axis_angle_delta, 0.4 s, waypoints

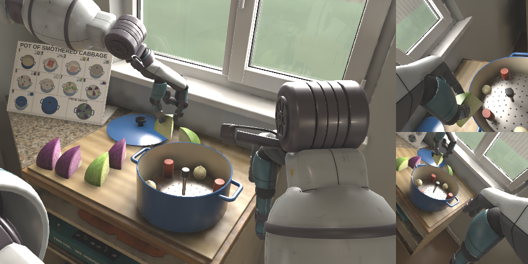R 450 -453 296, 0 0 -100, 92 39 0, 119, tips 21 -14 152, 30 130 154, 6 130 154. L 712 -92 244, 1 0 -100, -81 59 0, 8, tips 22 -38 153, 24 -78 155, 9 -55 79. Base. Camera -23 -551 672, 79 39 -48, 48 -87 9

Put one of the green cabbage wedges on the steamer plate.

right position: 0.0 0.0 0.0; rotation: 0.98 -0.18 0.07 0.1; thumb: 0.0 0.0 0.0; index: 0.0 0.0 0.0; middle: 0.0 0.0 0.0
left position: -0.5 -6.4 -2.6; rotation: -0.03 0.02 -1.00 20.4; gripper: 0.0; thumb: 0.2 -1.5 -0.4; index: 0.2 1.5 -0.4; middle: 0.0 0.0 0.0
base: 0.0 0.0 0.0
